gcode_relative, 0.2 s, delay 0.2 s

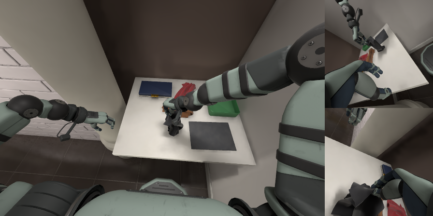R 458 3 160, -1 1 -100, 68 74 0, 0, tips 10 33 105, 20 41 105, 5 45 106, -9 36 47. L 362 288 154, 1 0 -100, -41 91 -1, 40, tips 13 -13 105, 20 -65 106, 5 -65 105, -8 -34 56. Base. Head 5 54. Camera 126 8 671, 58 5 -81, 8 -100 0

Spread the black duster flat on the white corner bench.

T1 G91 G1 X0.3 Y14.0 Z-11.4 A-0.1 B0.2 C2.1 S0.0
T2 G91 G1 X0.0 Y0.0 Z0.0 A0.0 B0.0 C0.0 S39.5
